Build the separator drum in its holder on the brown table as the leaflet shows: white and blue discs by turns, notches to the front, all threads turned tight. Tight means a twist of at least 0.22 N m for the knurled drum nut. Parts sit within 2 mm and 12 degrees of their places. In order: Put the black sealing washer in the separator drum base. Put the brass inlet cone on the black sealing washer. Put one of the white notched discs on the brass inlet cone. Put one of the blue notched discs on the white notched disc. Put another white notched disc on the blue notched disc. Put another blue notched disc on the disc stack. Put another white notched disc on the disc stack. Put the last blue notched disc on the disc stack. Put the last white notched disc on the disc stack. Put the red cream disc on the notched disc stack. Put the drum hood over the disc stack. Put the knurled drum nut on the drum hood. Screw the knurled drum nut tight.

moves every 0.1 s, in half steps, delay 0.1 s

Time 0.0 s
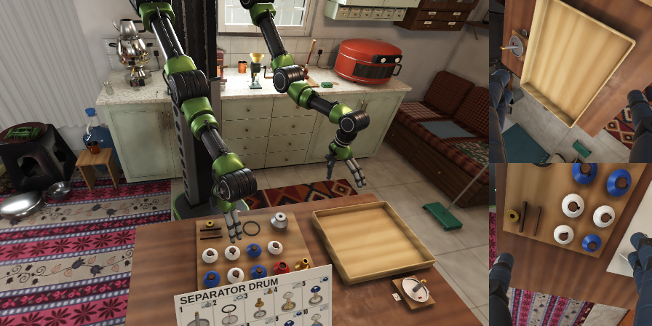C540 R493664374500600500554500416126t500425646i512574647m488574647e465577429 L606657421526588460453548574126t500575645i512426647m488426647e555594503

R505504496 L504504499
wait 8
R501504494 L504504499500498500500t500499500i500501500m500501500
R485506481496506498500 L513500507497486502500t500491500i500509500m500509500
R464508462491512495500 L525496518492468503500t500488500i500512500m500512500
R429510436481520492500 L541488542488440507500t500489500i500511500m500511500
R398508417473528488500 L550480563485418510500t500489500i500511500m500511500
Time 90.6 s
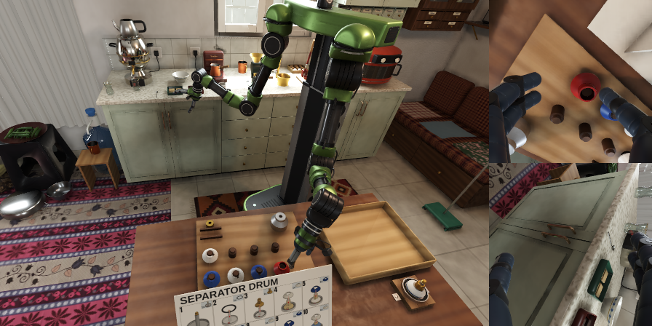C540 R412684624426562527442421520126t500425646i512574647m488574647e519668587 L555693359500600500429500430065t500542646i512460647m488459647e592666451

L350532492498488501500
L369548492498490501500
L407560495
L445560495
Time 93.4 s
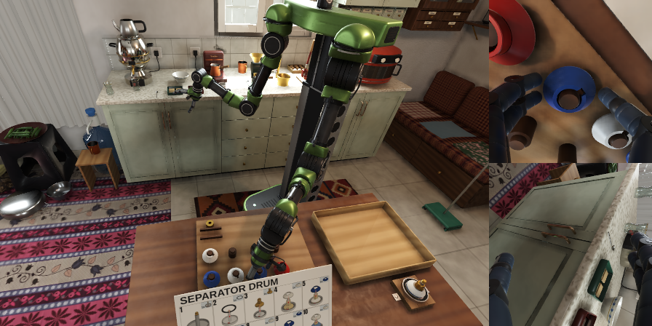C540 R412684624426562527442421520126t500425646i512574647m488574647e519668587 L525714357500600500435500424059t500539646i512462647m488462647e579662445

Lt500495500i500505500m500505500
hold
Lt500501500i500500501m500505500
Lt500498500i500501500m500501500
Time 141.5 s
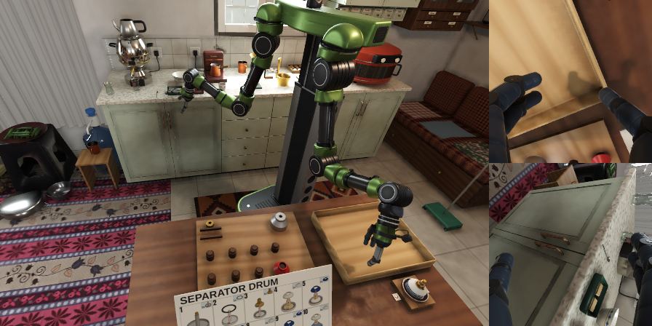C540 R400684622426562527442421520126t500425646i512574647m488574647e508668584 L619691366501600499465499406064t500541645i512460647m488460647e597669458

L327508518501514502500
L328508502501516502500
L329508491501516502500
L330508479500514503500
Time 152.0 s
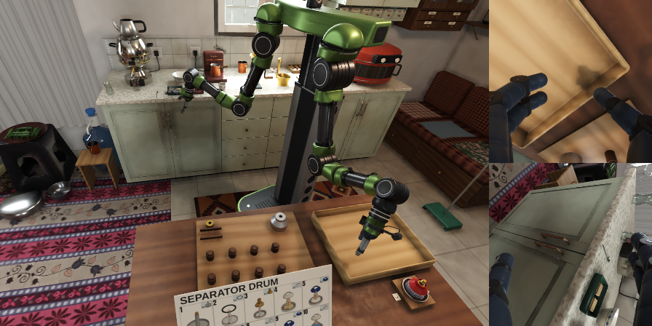C540 R400684622426562527442421520126t500425646i512574647m488574647e508668584 L614690373502600501439502420052t500535645i512466647m488466646e596669460

L365504590500512503500
L363504589500510503500
L365504587500510503500
L365504587500510503500
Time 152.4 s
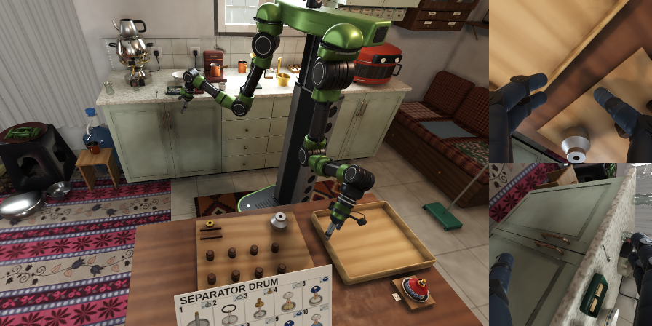C540 R400685622426562527442421520126t500425646i512574647m488574647e508668584 L588691389502600501434502425052t500535645i512466647m488466646e588672482

L366506589500510503500
L368508588500510503500
L375518584500508503500
L386528575500508503500
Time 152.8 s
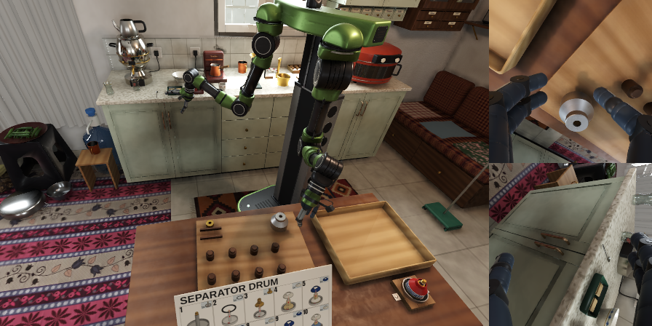C540 R400685622426562527442421520126t500425646i512574647m488574647e508668584 L565691403502600500430501429052t500535645i512466647m488466646e592670495

L412540557
L443546538
L471538518
hold
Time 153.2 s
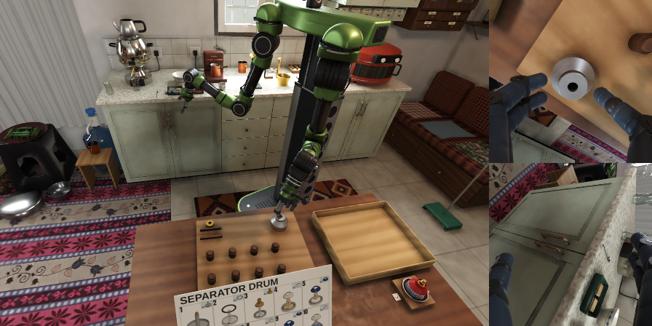C540 R400685622426562527442421520126t500425646i512574647m488574647e508668584 L552696412501600500428501431052t500535645i512466647m488466646e597669499

L498508501500500503500
hold
hold
hold
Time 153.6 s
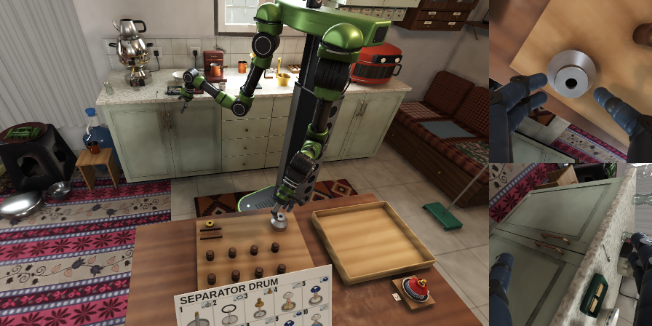C540 R400685622426562527442421520126t500425646i512574647m488574647e508668584 L550699413500600500428500431052t500535645i512466647m488466646e598669500

hold
hold
L503504498
hold
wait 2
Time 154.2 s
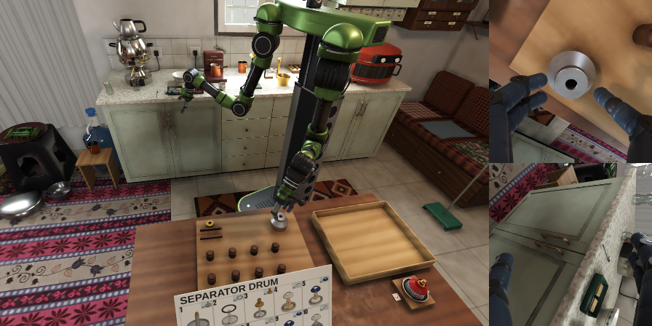C540 R400685622426562527442421520126t500425646i512574647m488574647e508668584 L550699413500600500428500431052t500535645i512466647m488466646e598669500

L502514499
L500526497
L499536498
L499536498
L499526498
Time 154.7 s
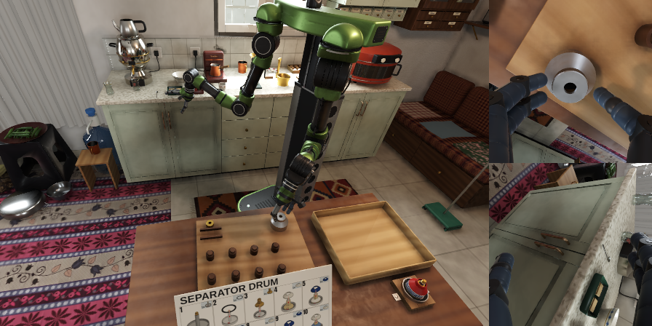C540 R400685622426562527442421520126t500425646i512574647m488574647e508668584 L550702412500600500428500431052t500535645i512466647m488466646e598669500

L502514499
L502506499
hold
hold
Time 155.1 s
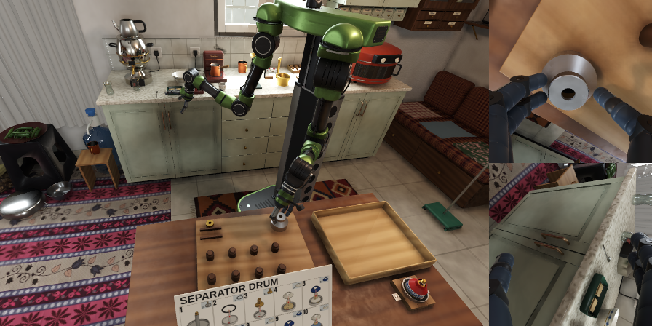C540 R400685622426562527442421520126t500425646i512574647m488574647e508668584 L550705412500600500428500431052t500535645i512466647m488466646e598669501

L502502499501498502500t500492500i500508500m500508500
L502502499501496502500t500499500i500501500m500501500
Lt500494499i500505499m500505499
Lt500495500i500505500m500505500
L503502500500498500500t500496500i500505500m500505500
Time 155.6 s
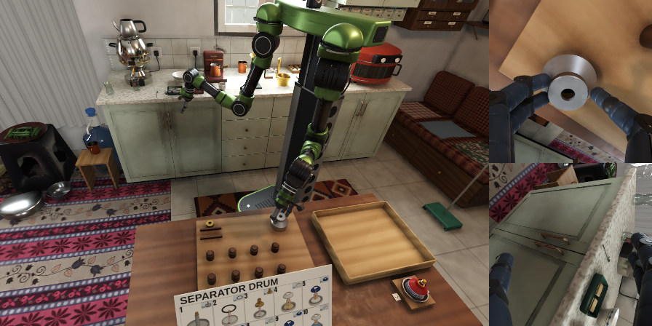C540 R400685622426562527442421520126t500425646i512574647m488574647e508668584 L550705412500600500429500430045t500532645i512470647m488470646e598669501

Lt500496501
Lt500498500i500502500m500501500
L502498499t500492498i500506499m500505499
L502478499t500486495i500510497m500510497
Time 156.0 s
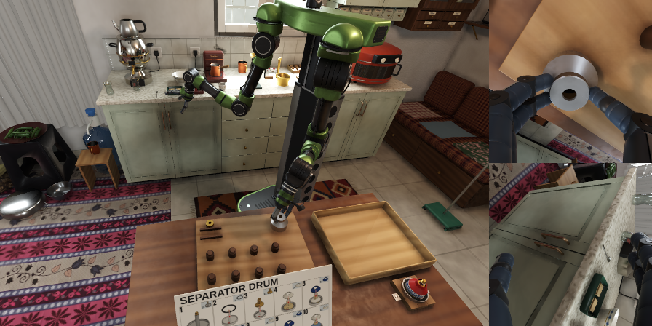C540 R400685622426562527442421520126t500425646i512574647m488574647e508668584 L550705412500600500429500429038t500528645i512473647m488473647e598669501

L503450498t500485495i500511497m500511497
L512410493t500485496i500513497m500513497
L526384484t500486496
L558382464
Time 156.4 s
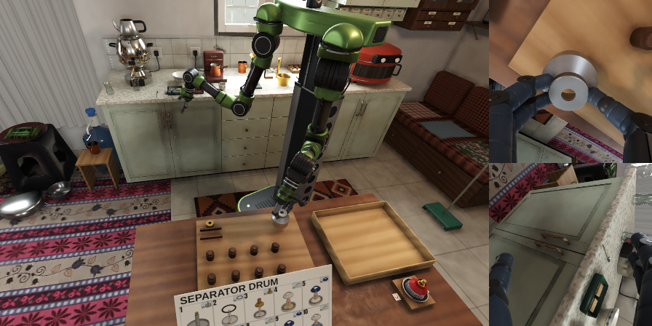C540 R400685622426562527442421520126t500425646i512574647m488574647e508668584 L551696411500600500429500429035t500526645i512473647m488473646e597669499

L590402443i500513496
L621438427
L638468416
L645490410
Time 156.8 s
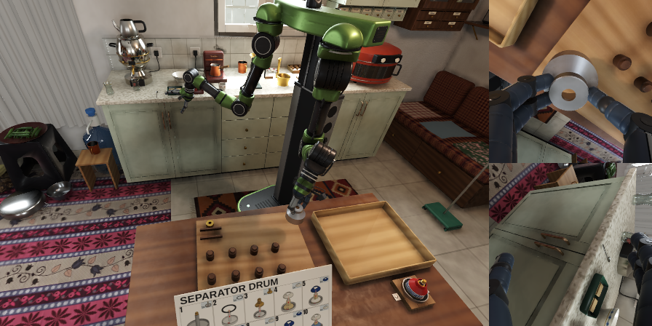C540 R400685622426562527442421520126t500425646i512574647m488574647e508668584 L565680403499600500429499429035t500526645i512473647m488474647e590671488

L648498407
L650502406
L650502409
L650504409
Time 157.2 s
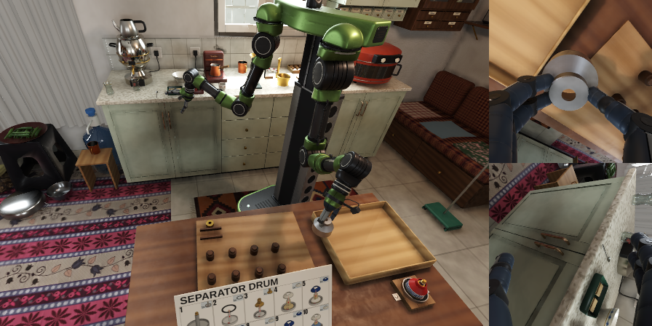C540 R400685622426562527442421520126t500425646i512574647m488574647e508668584 L592679386499600500429500429035t500526645i512473647m488474647e591671469

L648502410
L647502408
L647502408
L647502408
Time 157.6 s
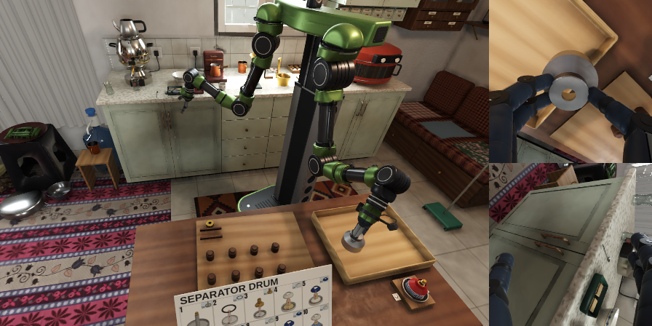C540 R400684622426562527442421520126t500425646i512574647m488574647e508668584 L613680373499600501429500429035t500526645i512473647m488474647e597668457

L647502408
L647502411
L645502410
L641500413
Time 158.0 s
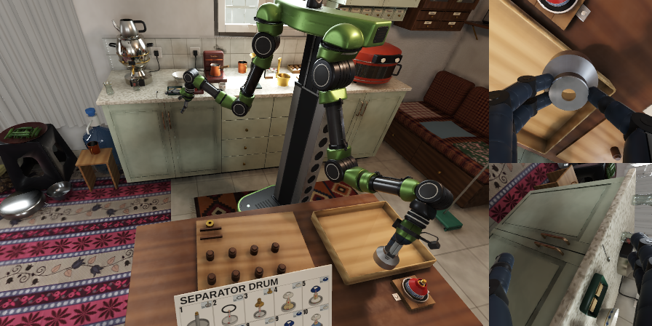C540 R400684621426562527442421520126t500425646i512574647m488574647e508668584 L637680358499600501429500429035t500526645i512473647m488474647e610660441

L630500419
L608500434
L581500451
L549500471
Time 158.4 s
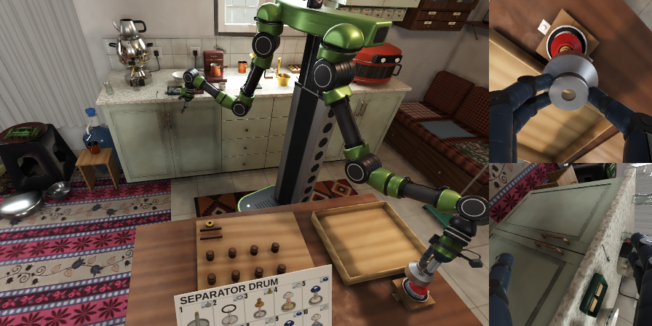C540 R401684621426562527442421520126t500425646i512574647m488574647e508668584 L659680344499600501429500429035t500526645i512474647m488474647e625645426

hold
hold
hold
hold
hold
